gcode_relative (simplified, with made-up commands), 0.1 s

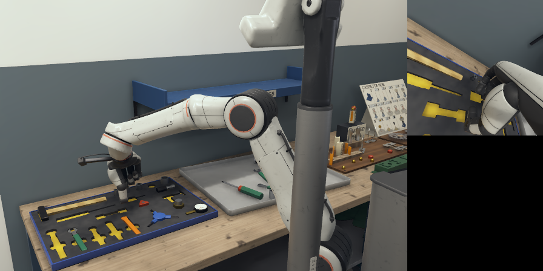R 663 321 869, 2 -11 -99, 99 -15 4, 21, tips 24 37 154, 24 97 156, 9 62 105, -14 57 94, -30 56 84. Base. Camera -508 545 1436, 87 -39 -29, -41 -91 -1

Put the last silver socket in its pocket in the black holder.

G91 G1 X-6.6 Y-23.5 Z0.8 A0.3 B-0.2 C-2.3 S20.8
M100 (little) -0.2 -1.1 0.5
